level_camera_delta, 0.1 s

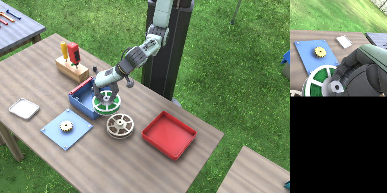R -110 864 768, 1 100 0, -100 1 7, 23, tips 19 34 149, 31 76 150, 8 76 149, -14 52 67. Camera 1021, 6 74 67, 100 -7 0

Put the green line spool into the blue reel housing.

R468487542501511501485t502518495i498489497m500491497r500500500
